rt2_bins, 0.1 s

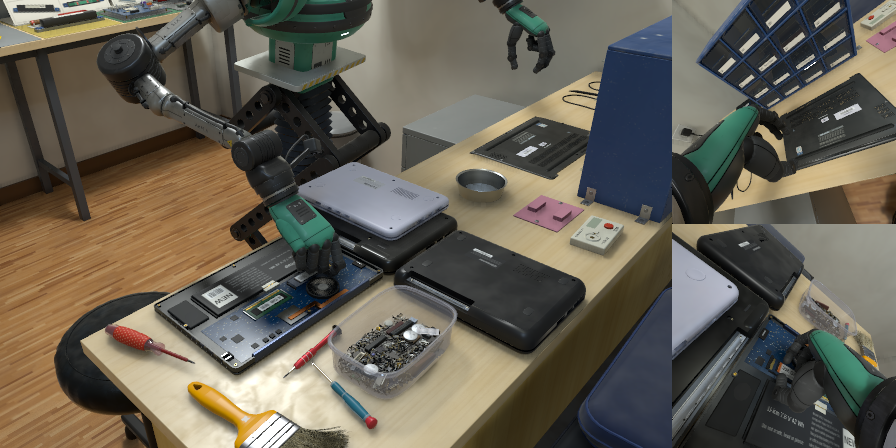R 374 -492 7, -2 5 -100, 99 -16 -3, 9, tips 18 30 107, 18 63 108, 7 45 62, -10 42 56, -22 41 51. L 425 287 161, 3 1 -100, -100 1 -3, 40, tips 15 -20 124, 23 -74 125, 6 -74 125, -10 -40 66, -21 -39 60. Base. Camera 871 -1137 584, -50 70 -51, 82 57 -2

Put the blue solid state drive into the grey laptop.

0 128 128 128 128 128 128 242 128 126 130 128 130 129 128 128 128 128 128 128 128 128 128 128 128 128 128 128 128 148 128 128 128 128 128 128 128 128 128 128 128 128 128 128 128 128 128 128
